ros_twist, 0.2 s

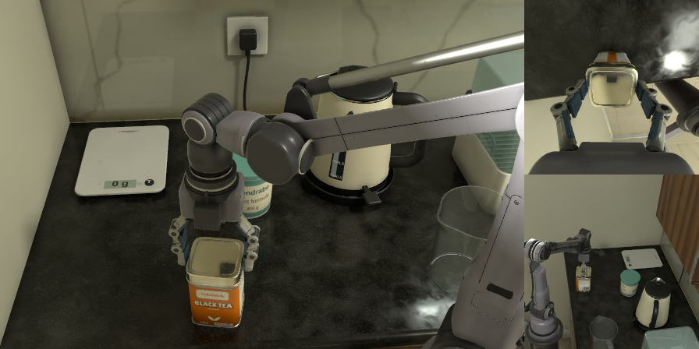R 352 46 113, 0 0 -100, -83 -56 -1, 81. Camera -45 426 714, 49 -60 -63, -77 -64 1

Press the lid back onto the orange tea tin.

twist: {linear: {x: 0.000, y: 0.000, z: 0.018}, angular: {x: 0.02, y: -0.01, z: 0.00}}
gripper: {position: 0.100}
